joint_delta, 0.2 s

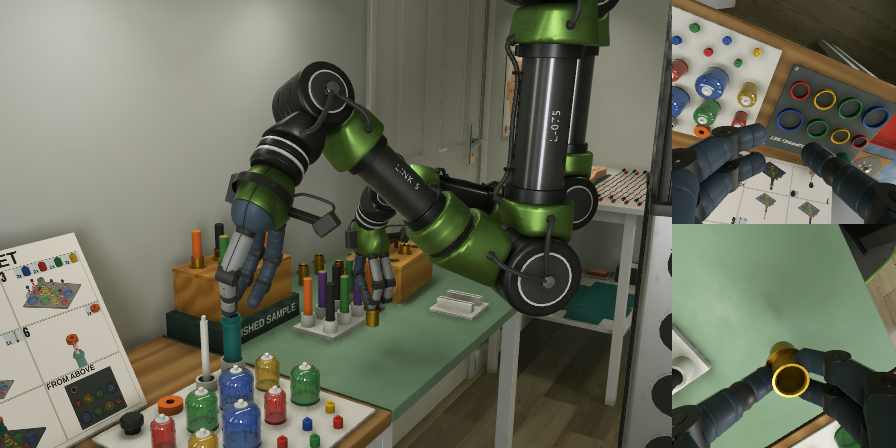R joints -39 -6 112 -33 -96 -108, 377 -35 110, -8 8 -99, -77 63 11, 13, tips 0 -14 143, 12 17 146, -12 15 145. L joints 32 -6 140 -32 -98 -125, 362 450 285, 27 8 -96, -10 99 5, 25, tips 0 21 145, 12 -21 146, -12 -20 146. Torso joints 721. Base. Camera -18 1077 554, 37 -89 -25, -92 -39 0

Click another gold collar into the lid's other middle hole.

R628488567502477429487t500532480i500468484m500472485 L500500500500500500499t500500500i500500500m500500500 B500500500
